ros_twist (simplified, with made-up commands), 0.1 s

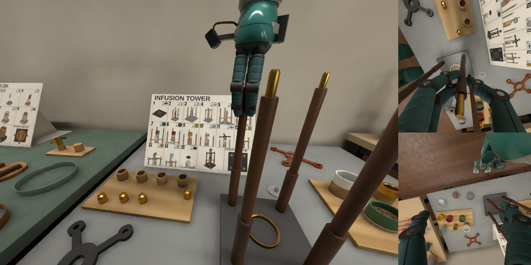R 250 -303 1164, 0 0 -100, 0 100 0, 126, tips 0 -75 146, 12 74 147, -12 74 147. L 467 5 1020, 0 -1 -100, 98 -20 0, 3, tips 0 9 145, 12 -15 147, -12 -7 146. Base. Head 15 23. Camera 197 25 1074, 89 24 -39, 27 -96 0

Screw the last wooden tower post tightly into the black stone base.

right_twist: {linear: {x: 0.000, y: 0.000, z: 0.000}, angular: {x: 0.00, y: 0.00, z: 0.00}}
right_gripper: {position: 0.126}
right_thumb: {thumb_x: 0.000, thumb_y: 0.000, thumb_z: 0.000}
right_index: {index_x: 0.000, index_y: 0.000, index_z: 0.000}
right_middle: {middle_x: 0.000, middle_y: 0.000, middle_z: 0.000}
left_twist: {linear: {x: -0.003, y: -0.003, z: -0.006}, angular: {x: 0.01, y: 0.00, z: -1.98}}
left_gripper: {position: 0.000}
left_thumb: {thumb_x: 0.000, thumb_y: 0.000, thumb_z: 0.000}
left_index: {index_x: 0.000, index_y: 0.000, index_z: 0.000}
left_middle: {middle_x: 0.000, middle_y: 0.000, middle_z: 0.000}
cmd_vel: {linear: {x: 0.000, y: 0.000}, angular: {z: 0.00}}
head: {pan: 0.00, tilt: 0.00}
